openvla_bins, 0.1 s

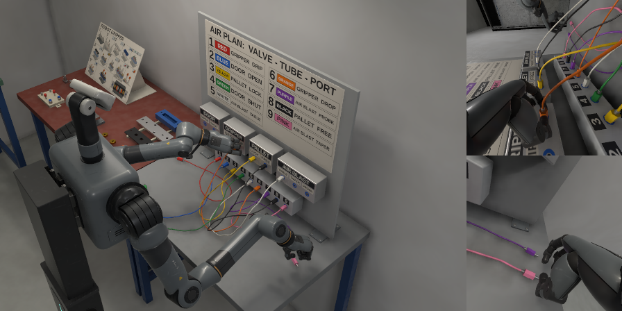R 229 358 1827, 0 76 65, 98 -13 16, 9, tips 17 29 107, 26 64 109, 6 44 74, -13 40 67. L 17 -29 2037, 63 5 77, -73 -27 62, 2, tips 18 -33 107, 25 -57 109, 6 -45 63, -14 -43 56. Base. Camera 1485, 0 -77 -63

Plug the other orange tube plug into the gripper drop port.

128 128 128 128 128 128 23 128 128 128 128 128 128 128 128 128 128 128 128 128 128 128 128 128 128 10 128 129 128 128 127 128 128 128 128 128 128 128 128 128 128
